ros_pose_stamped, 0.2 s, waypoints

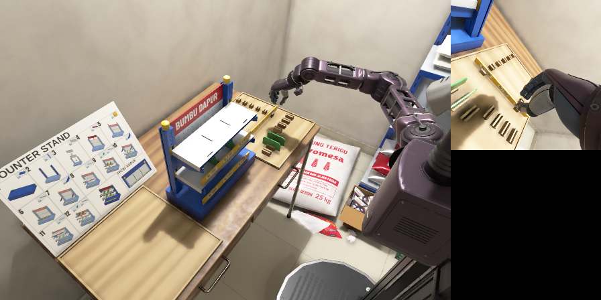R 541 -384 156, -1 -11 -99, 100 5 -1, 13, tips 13 26 104, 18 52 105, 4 53 105, -10 53 102, -23 55 92. Base. Camera 216 550 873, 36 -60 -72, -85 -52 0
pose: {position: {x: 0.5406, y: -0.3844, z: 0.1563}, orientation: {x: 0.687, y: 0.725, z: -0.044, w: 0.036}}
gripper: {position: 0.0134}
thumb: {thumb_x: 0.0129, thumb_y: 0.0265, thumb_z: 0.1040}
index: {index_x: 0.0175, index_y: 0.0523, index_z: 0.1051}
middle: {middle_x: 0.0036, middle_y: 0.0527, middle_z: 0.1051}
ring: {ring_x: -0.0104, ring_y: 0.0532, ring_z: 0.1021}
little: {little_x: -0.0233, little_y: 0.0547, little_z: 0.0920}
base: {forward: 0.0000, left: 0.0000, turn_left: 0.000}

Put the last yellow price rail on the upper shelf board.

pose: {position: {x: 0.5741, y: -0.3765, z: 0.1145}, orientation: {x: 0.676, y: 0.733, z: -0.056, w: 0.043}}
gripper: {position: 0.0137}
thumb: {thumb_x: 0.0130, thumb_y: 0.0263, thumb_z: 0.1040}
index: {index_x: 0.0175, index_y: 0.0524, index_z: 0.1051}
middle: {middle_x: 0.0036, middle_y: 0.0529, middle_z: 0.1052}
ring: {ring_x: -0.0104, ring_y: 0.0531, ring_z: 0.1021}
little: {little_x: -0.0233, little_y: 0.0554, little_z: 0.0918}
base: {forward: 0.0000, left: 0.0001, turn_left: 0.000}
